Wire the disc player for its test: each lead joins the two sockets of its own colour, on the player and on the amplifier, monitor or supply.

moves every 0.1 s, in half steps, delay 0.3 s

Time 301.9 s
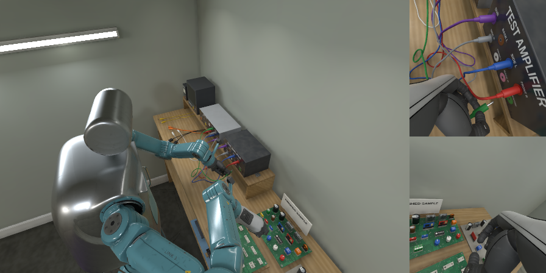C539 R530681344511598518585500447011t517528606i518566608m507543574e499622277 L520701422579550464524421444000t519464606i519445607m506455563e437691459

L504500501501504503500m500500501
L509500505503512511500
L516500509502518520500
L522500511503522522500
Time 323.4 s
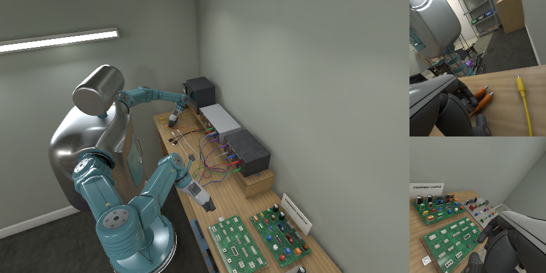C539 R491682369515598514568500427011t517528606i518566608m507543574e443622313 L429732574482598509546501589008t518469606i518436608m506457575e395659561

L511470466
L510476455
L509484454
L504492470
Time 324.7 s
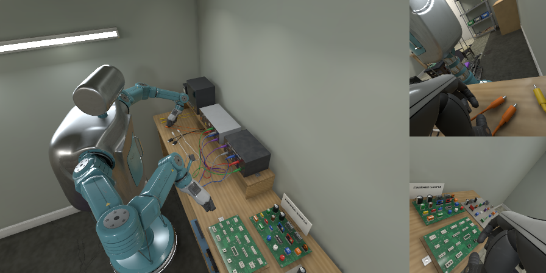C539 R491682369515598514568500427011t517528606i518566608m507543574e443622313 L428726566483598513553498585008t518469606i518436608m506457574e391655563

L487528500
L496524499
L500516500t500497500i501503500
Lt500495500i501505500
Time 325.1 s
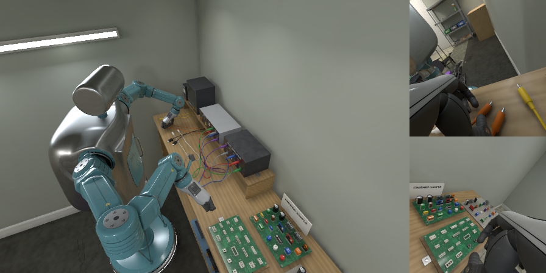C539 R491681369515598514568500427011t517528606i518566608m507543574e443622313 L421731566489598518571495571008t518469606i518436608m506457574e386651564

hold
Li500504501
Lt500500499i500502499m500500499
Lt501492495i502510495m500500497
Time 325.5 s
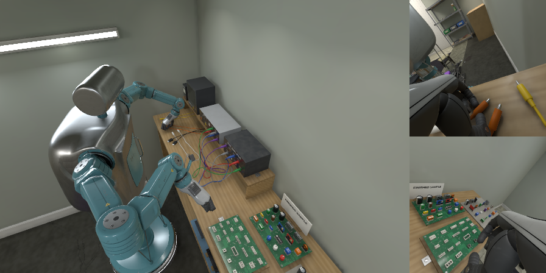C539 R491681369515598514568500427011t517528606i518566608m507543574e443622313 L421733566489598518571495571003t518467607i519440607m506457574e386653564

L502506501t502484490i503516490
Lt502482489i503516490m500500497
L500502500t503482489i503517490m500500497
Lm500500497
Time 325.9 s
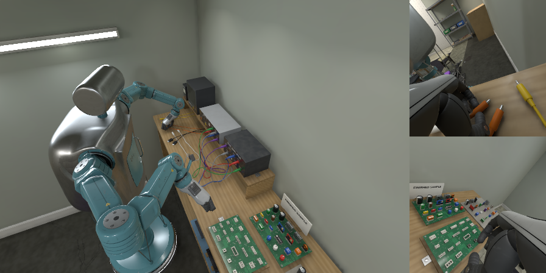C539 R491682369515598514568500427011t517528606i518566608m507543574e443622313 L421733566489598518571495571000t518465605i519443606m506457573e386653564

Lt503483491m500500497
Lm500500497
hold
Lt503483490m500500497
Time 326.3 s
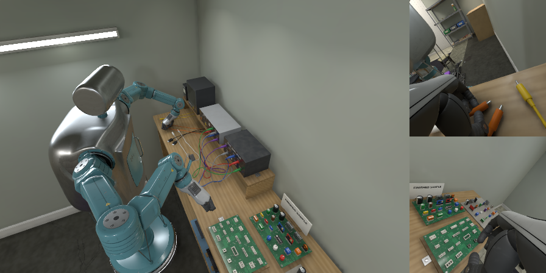C539 R491681369515598514568500427011t517528606i518566608m507543574e443622313 L421733566489598518571495571000t518463604i519443606m506457569e386653564

hold
L502498501
L502492501501498498500m500499498
L502486501501492498500
L502482501501482498500
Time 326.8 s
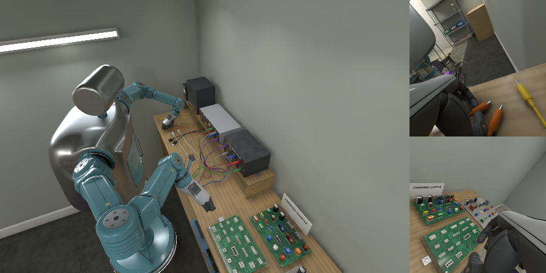C539 R491681369515598514568500427011t517528606i518566608m507543574e443622313 L421733566489598518571495571000t517463605i519443606m506457565e386653564

L502480501503468499500t503486493i503514492m500499498
L504480501503460499500t502490495i502511494
L504486501503472499500t502494497i501507496m500499498
L502494501
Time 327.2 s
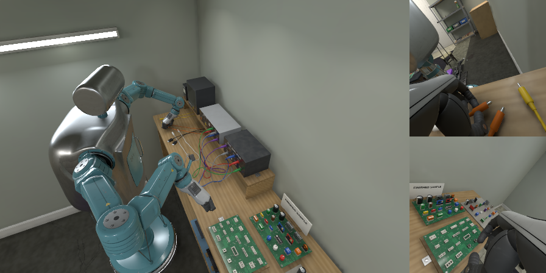C539 R491681369515598514568500427011t517528606i518566608m507543574e443622313 L421731566489598518566494575000t517463605i519443607m506456563e385651564

L500500500500498500500m500500501
hold
hold
L504490499501476498500
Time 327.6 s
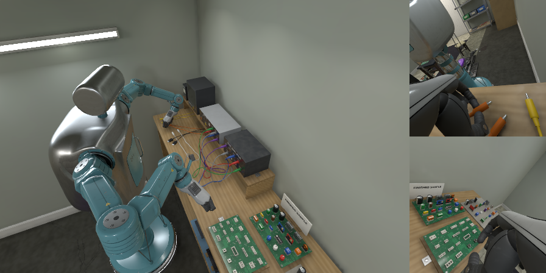C539 R491681369515598514568500427011t517528606i518566608m507543574e443622313 L422728566486597517551492586000t517464605i519443607m506455561e383649565

L509480499503450497500
L513474500505436497500
L515474499506432500500
L520474498506426500500
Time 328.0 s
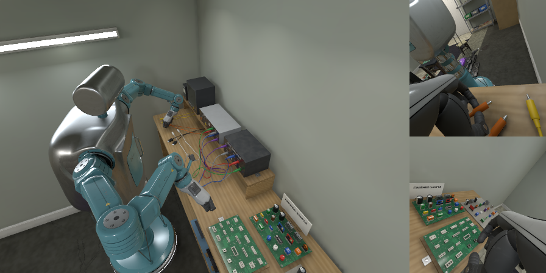C539 R491682369515598514568500427011t517528606i518566608m507543574e443622313 L422728566485598516545492589000t517464605i519443607m506455563e383648565

L523472495506422500500t502492496i502509495
L525472494506418500500
L528472490506414502500t502490496i502510494
L533472488507412504500t502488494i502512492e468458496
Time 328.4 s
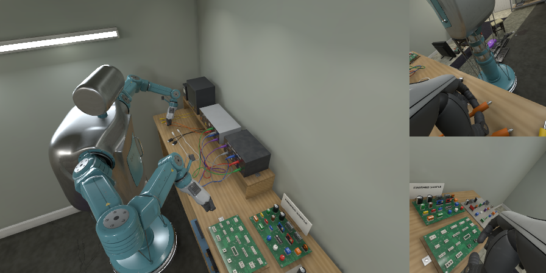C539 R491681369515598514568500427011t517528606i518566608m507543574e443622313 L425722566479597512498487599000t517464605i519443607m506455563e379642566

L537472485507410504500t503486493i503514491
L542472480504408506500t503484491i503515490
L541472478502406507500t503482490i502517488
L542474476502410507500i503517489
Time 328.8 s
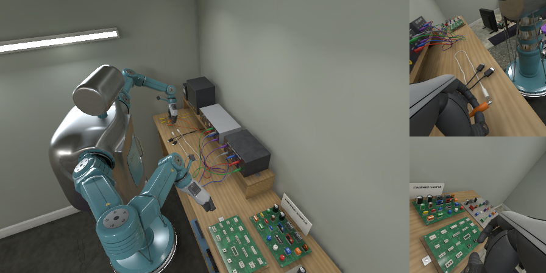C539 R491682369515598514568500427011t517528606i518566608m507543574e443622313 L431716564473596502442482579000t518464605i519443607m506455563e373632566

L542476474502414507500i504518489e500460494
L542478474500418506500t504482490e510462495
L538480473498422506500e514472496
L538482473498422506500
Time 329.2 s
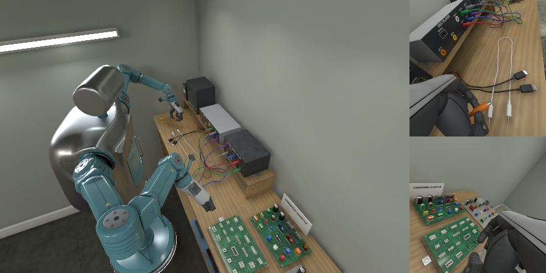C539 R491681369515598514568500427011t517528606i518566608m507543574e443622313 L439711559472595487407476526000t517463605i519444606m506455563e369625564

L537482470498422506500
L539482471496420505500
L539484471494416504500
L537486470494414504500
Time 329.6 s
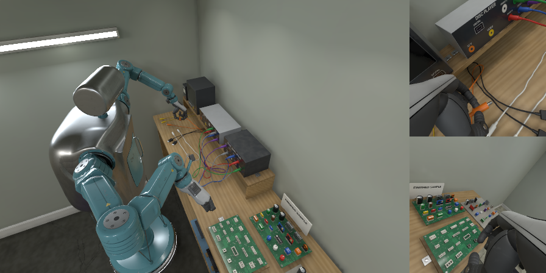C539 R491682369515598514568500426011t517528606i518566608m507543574e443622313 L448706552479594473408471472000t517463605i519444607m506455563e372619564

L535488471494414504500
L532490473493418502500
L527494475493422502500
L522496478495428503500
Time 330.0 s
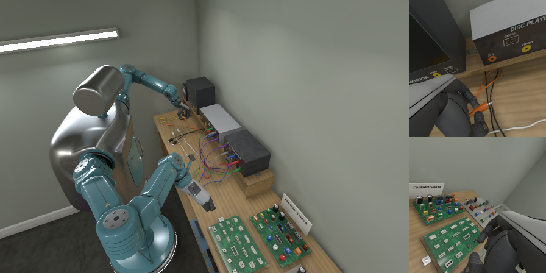C539 R491681369515598514568500427011t517528606i518566608m507543574e443622313 L456703545495592462440467428000t518463605i519444607m506455563e376629566

L518498483495432503500
L515502486496438501500
L510504489496444501500e539538483
L508504490496452501500t503483491i504517488e532522487
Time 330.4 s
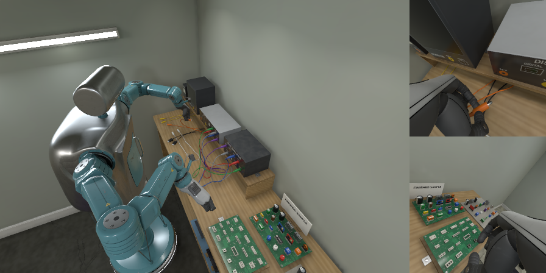C539 R491681369515598514568500427011t517528606i518566608m507543574e443622313 L463701540516590460488462408000t518463605i519444607m506455563e384653564

L506504494496464499500t503487494i503514491m500500499e521512492
L505504497498476499500t502491497i502510494
L519504506500488500500t503493498i502508495
L536502514500496500500t502492497
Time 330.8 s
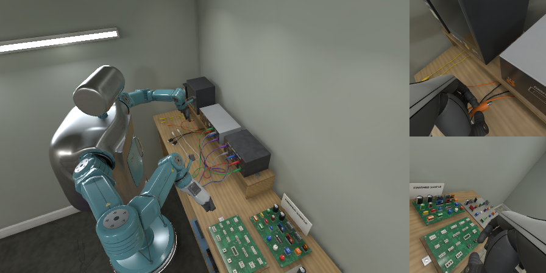C539 R491681369515598514568500427011t517528606i518566608m507543574e443622313 L466701538531589467525459412000t517464605i519444607m506455563e393662561

L535500516
L524500510
L513500506
hold
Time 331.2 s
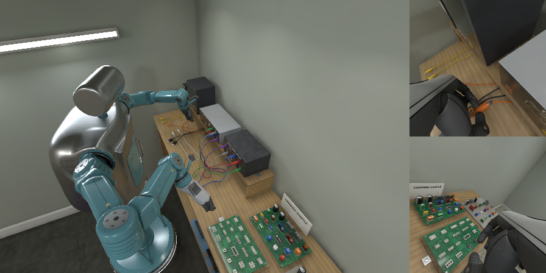C539 R491681369515598514568500427011t517528606i518566608m507543574e443623313 L470702539535589470535458416001t518465606i519444607m506455562e397665559

hold
hold
L508500502501498496500
L515502507503496490500
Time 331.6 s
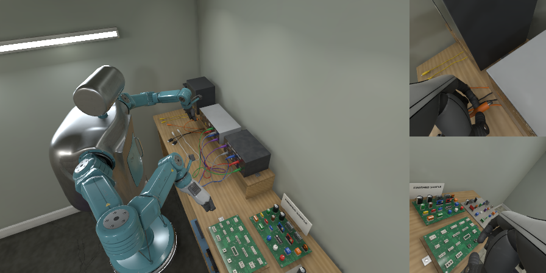C539 R491681369515598514568500427011t517528606i518566608m507543574e443623313 L474702540535589470535458416000t518465606i520444607m506455562e400666558

L516502507502496492500
L513500506
L511500504
L511500504
L508500502
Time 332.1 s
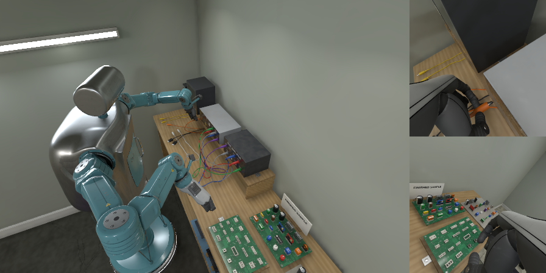C539 R491681369515598514568500427011t517528606i518566608m507543574e443623313 L476702541539588472535458416000t518465606i520444607m506455562e400666557

hold
hold
hold
L506500502
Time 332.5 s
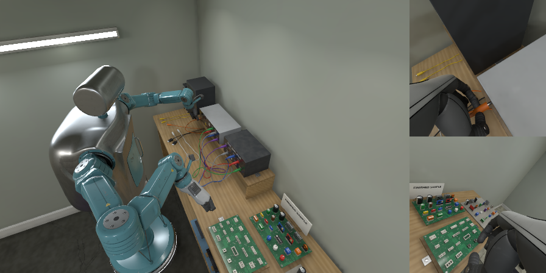C539 R491681369515598514568500427011t517528606i518566608m507543574e443623313 L478702542540588472535458416000t518465606i520444607m506455562e402667557

L510500503
L513498504t503490495i501509494m500500501
L515498507t504488494i501511493
L516500507t504486493i502513492
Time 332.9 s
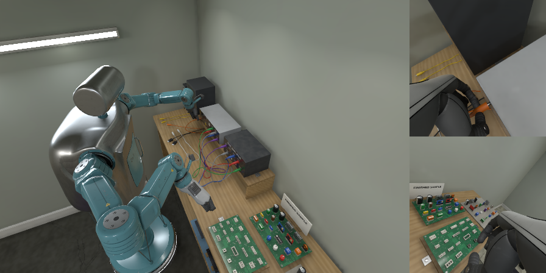C539 R490681369515598514568500427011t517528606i518566608m507543574e443623313 L479702542540588472535458416000t518465606i520444607m506455562e402667557

L517500506t504484492i501515491
Lt505482490i502516489
Lt505480489i504517489
hold
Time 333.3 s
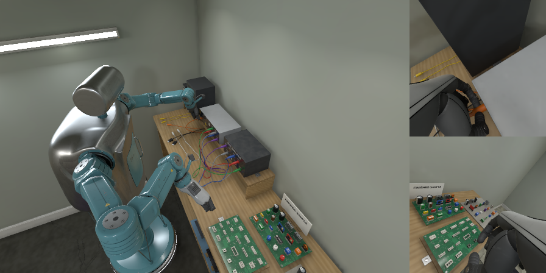C539 R490681369515598514568500427011t517528606i518566608m507543574e443623313 L480702543539588472535458416000t517464606i519444606m506455563e403667556

hold
L511500506
hold
L507500504t503490495i502509495
L502500501t501500500i500501500
L500500500t500501500i500499500
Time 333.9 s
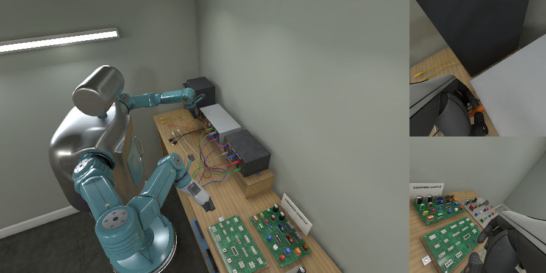C539 R490681369516598514568500427011t517528606i518566608m507543574e443623313 L480702543539588472535458416000t516464606i519444606m506455563e404667556

L500500500t500501500
Lt500502499i500499499
Lt500503500i500498499
L496496501t500507501i499493500m500501504
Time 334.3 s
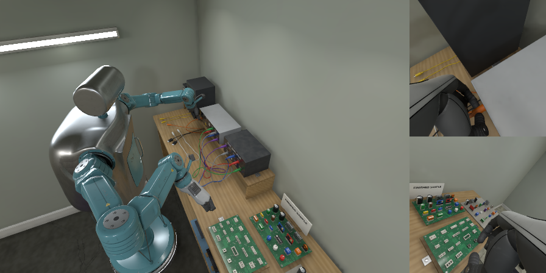C539 R491681369515598514568500426011t517528606i518566608m507543574e443623313 L480702543540587472535458416002t516466606i519442607m506455563e403667556

L487486500t501506501i499492501m500502507
L483482501t501503500i499495501m500502507
L483488501m500500507
L483492501500502500500m500500505
L481494500502506501500
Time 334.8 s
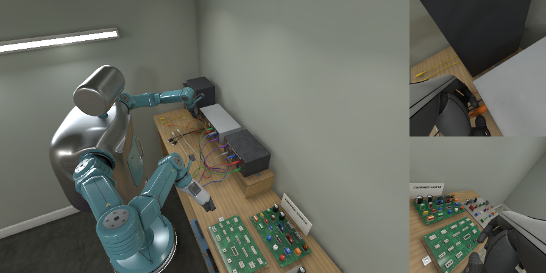C539 R491682369515598514568500427011t517528606i518566608m507543574e443623313 L479701543540587472535458416010t516472607i518436607m506456566e403666557

L477492501502518501500m500500502
L473492504503532503500
L472492510503544503500
L471494512506552502500
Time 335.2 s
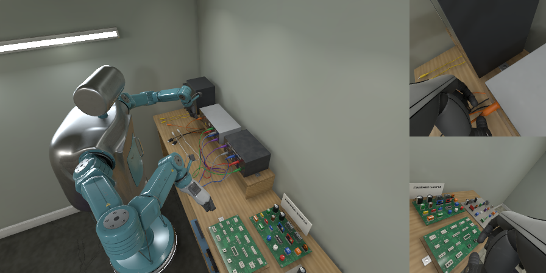C539 R491682369515598514568500427011t517528606i518566608m507543574e443623313 L475698543539588472533458415011t517472606i517434607m506457573e399665558

L467496517506560502500
L464498520506566500500
L463500524508570501500
Re500500500 L464502526509576499500e444358505
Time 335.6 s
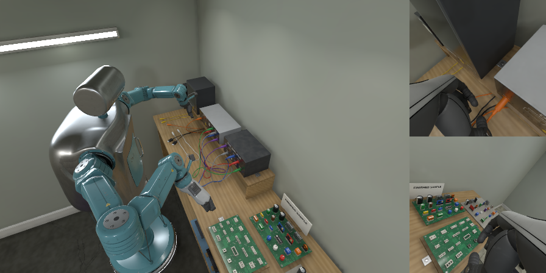C539 R491681369515598514568500427011t517528606i518566608m507543574e443623313 L469697544529589465508461408011t517472606i517434607m506457574e390657563

L463506530508580496500e454362491
L461508536508582494500
L462512538506582494500
L465514537506578494500
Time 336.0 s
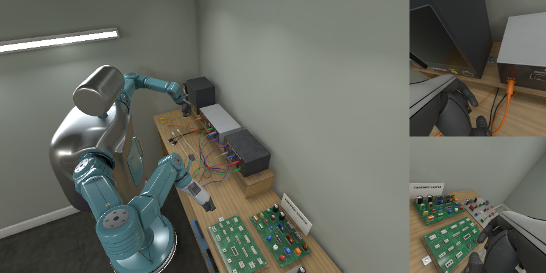C539 R491681369515598514568500427011t517528606i518566608m507543574e443623313 L461697549508592461462467414011t517472606i517434607m506457574e377634566

L469514536507574492500
L467516536505574491500e477522501
L468518534502574492500e475548506
L469522532502578492500e485554508
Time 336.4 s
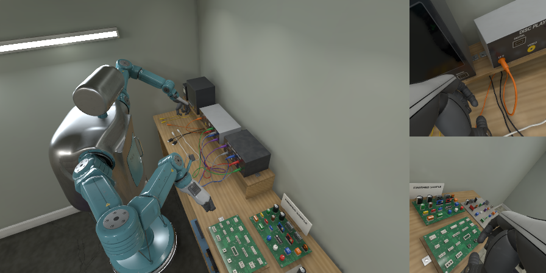C539 R491682369515598514568500427011t517528606i518566608m507543574e443623313 L452700556490593466419472448011t517472606i517434607m506457574e371617563

L466524533501582490500e499550508
L465528535501586490500e514546509
L465530537499590489500e529544509
L464532534497592491500
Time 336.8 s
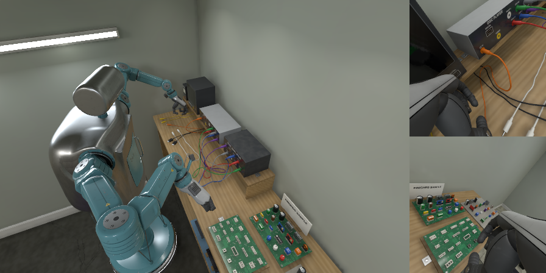C539 R491681369515598514568500427011t517528606i518566608m507543574e443622313 L445704564480595476402479495011t517472606i517434607m506457574e367624564

L467532531496590492500
L468532527496586492500
L469532524496582494500
L472532520493578496500
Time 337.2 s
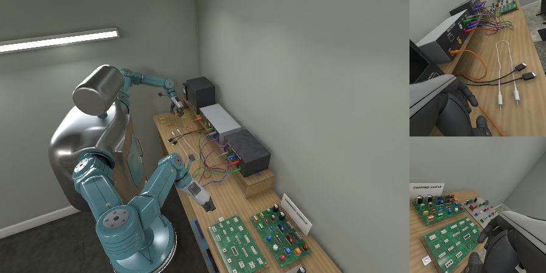C539 R491682369515598514568500427011t517528606i518566608m507543574e443622313 L438710572477597489417486554011t517472606i517434607m506457574e372633566

L476532515492574498500
L477530512494570498500
L480526508496564499500
L484522505496558501500
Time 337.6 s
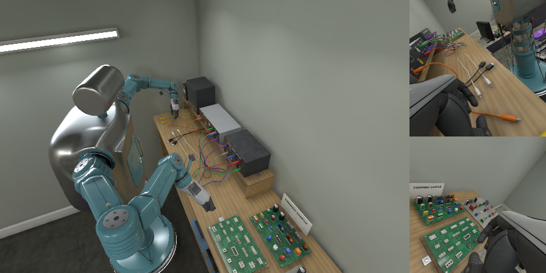C539 R491681369515598514568500427011t517528606i518566608m507543574e443622313 L431716578478598498461493592011t517472606i517434607m506457574e382643566

L487520502496550501500
L488520498496540501500
L490516499497524501500
L492512498
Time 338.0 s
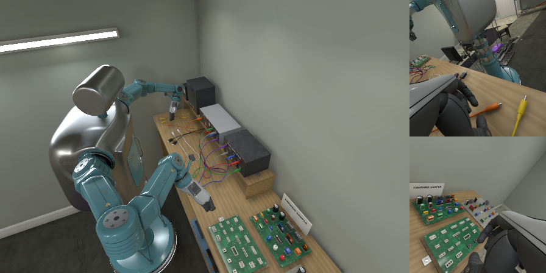C539 R491681369515598514568500427011t517528606i518566608m507543574e443622313 L427722580480598503506498600011t517472606i517434607m506457574e391650564

hold
L498502499
hold
hold
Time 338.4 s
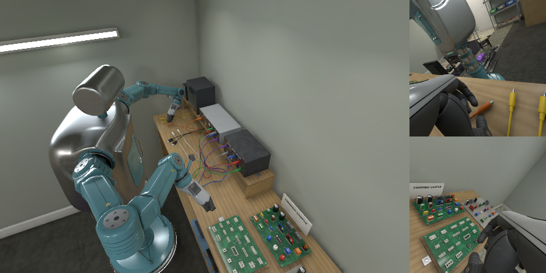C539 R491681369515598514568500427011t517528606i518566608m507543574e443622313 L425725580480598505526500597011t517472606i517434607m506457574e393652564

L493514483
L487528468
L488534471
L496530486
L499524496
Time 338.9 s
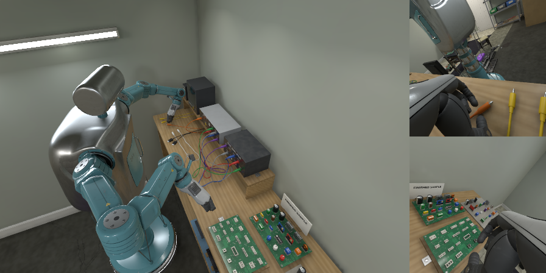C539 R491681369515598514568500427011t517528606i518566608m507543574e443622313 L425727578480598505525500597011t517472606i517434607m506457574e392652564

L500516500t500497500i500502500
L500508500t500495500i500504500
hold
Li500504501
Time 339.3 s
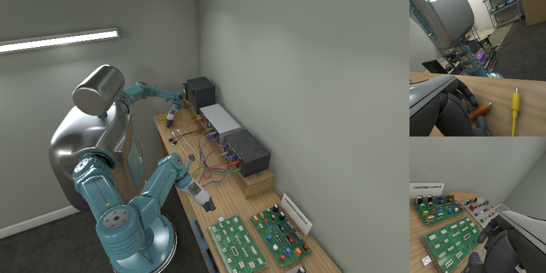C539 R491682369515598514568500427011t517528606i518566608m507543574e443622313 L423733575480598505525500597011t517472606i517434607m506457574e391653563

Li500504501
Li501504501
Lt500498500i501505500
Lt500497500i500505500
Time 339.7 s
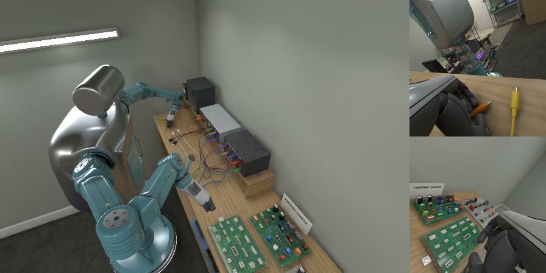C539 R491681369515598514568500427011t517528606i518566608m507543574e443622313 L423733575480598505525500597006t518468606i518438607m506457574e391654563

Li500505500
Lt501495498i501506497m500500499
Lt502487493i503512492m500500497
Lt503481488i504517487
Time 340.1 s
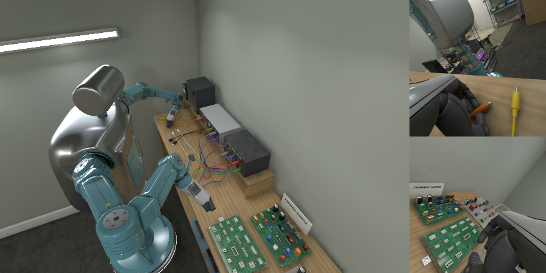C539 R491682369515598514568500427011t517528606i518566608m507543574e443622313 L423733574480598505525500597002t518466606i519442608m506457574e391654563

Lt502482489i504516489m500500497
Lt502482489i504518489m500500497
Lt502482490m500500497
Lm500500497
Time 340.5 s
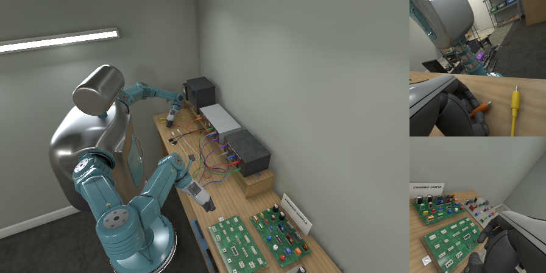C539 R491682369515598514568500427011t517528606i518566608m507543574e443622313 L423734575480598505525500597000t518464605i519444606m506457572e391654563

Lm500500497
hold
Lm500500497
L497498501
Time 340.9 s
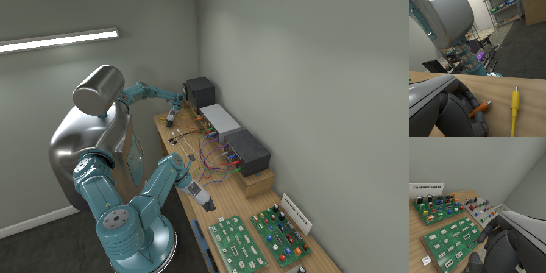C539 R491681369515598514568500427011t517528606i518566608m507543574e443622313 L423733574480598505525500597000t518464605i519444607m506457568e391654563

L499492502500498500500
L501484503503488499500t502483490i504516489m500499498
L502478501503476499500t501487493i503513492m500499498
L502476501504464499500t501491496i502510495m500499498
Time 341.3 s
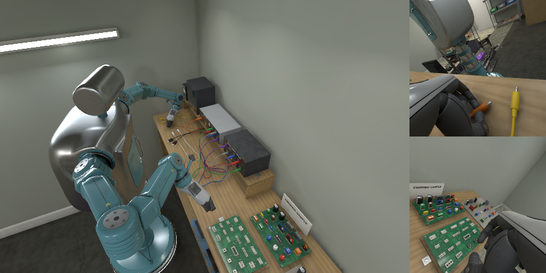C539 R491682369515598514568500427011t517528606i518566608m507543574e443622313 L423733575480598505525500597000t518464605i519444607m507457565e391654563

L505474504504452499500t501493496i502508495m500499498
L506472508506444500500m500499499
L507472511506438500500
L508470513508432502500
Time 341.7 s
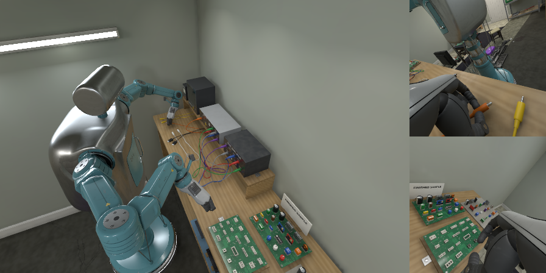C539 R491681369515598514568500427011t517528606i518566608m507543574e443622313 L423729575479598504506497600000t518464606i519444608m507455563e387650565

L511470516508426502500
L512470521508422502500i500508496m500500501
L511470525507418504500t501490495i501509495
L511468531506414506500t502488494i502511494
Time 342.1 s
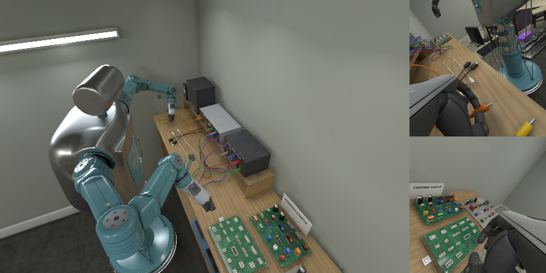C539 R491681369515598514568500427011t517528606i518566608m507543574e443622313 L425723577478597499460492591000t518465606i520444607m507455562e380643566

L511468537506412508500t502486493i503512493
L512468542503410509500t502484491i503514491e469462492
L510468545501408509500t503483490i504516490e473464491
L509470549501406509500t503481489i504517488e478464491
